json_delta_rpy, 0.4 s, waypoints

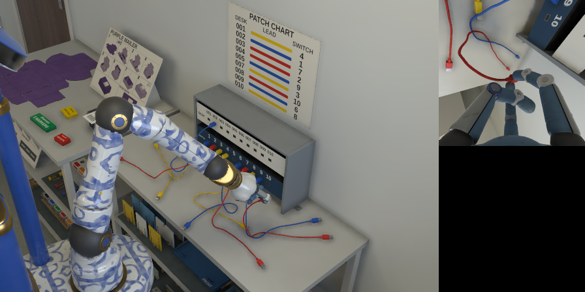R 589 -49 173, 66 -5 -75, 75 -5 66, 19, tips 0 27 100, 12 3 144, -13 4 143. Base. Camera -183 -1025 1291, 43 68 -59, 85 -53 0

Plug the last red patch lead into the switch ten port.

{"arm": {"position": {"x": 47.3, "y": 107.5, "z": -62.1}, "rotation": {"roll": -0.2, "pitch": 0.3, "yaw": 11.0}, "grip": 0.03, "thumb": {"thumb_x": 0.0, "thumb_y": -0.1, "thumb_z": 0.1}, "index": {"index_x": -14.8, "index_y": -1.8, "index_z": -7.7}, "middle": {"middle_x": 14.8, "middle_y": -1.1, "middle_z": -7.6}}, "base": {"forward": 0.2, "left": 0.0, "turn_left": 0.0}}
